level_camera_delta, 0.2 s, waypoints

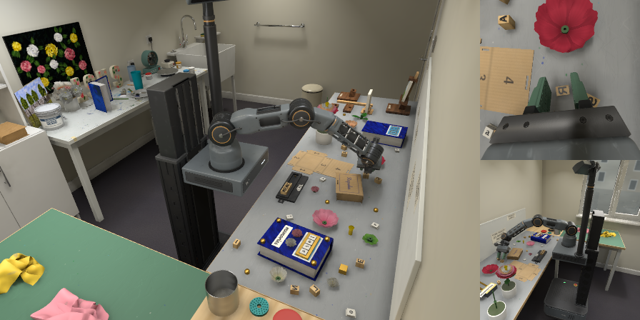R 539 820 1220, 23 75 62, 94 -2 -33, 36. Base. Camera 1677, -3 53 85, 100 5 0

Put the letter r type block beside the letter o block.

R500507497 B500500500
